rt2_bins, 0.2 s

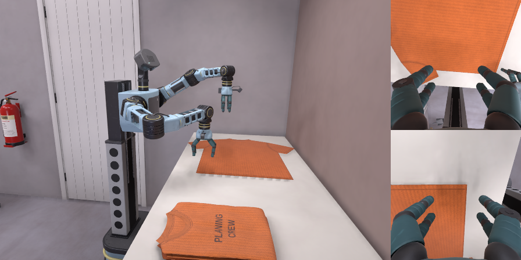R 451 -200 108, 0 0 -100, -100 -3 0, 80, tips 19 -47 131, 19 49 131, -19 49 131, -19 -49 131. L 546 67 307, 0 0 -100, 11 -99 0, 80, tips 19 47 131, 19 -49 132, -19 -49 132, -19 49 132. Base. Camera 602 -1429 544, -15 96 -24, 99 16 1

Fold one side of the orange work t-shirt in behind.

0 128 128 126 128 128 128 121 128 135 128 128 122 128 128 123 128 128 134 128 121 135 126 128 128 146 116 128 122 128 128 132 128 128 132 128 128 123 128 128 128 128
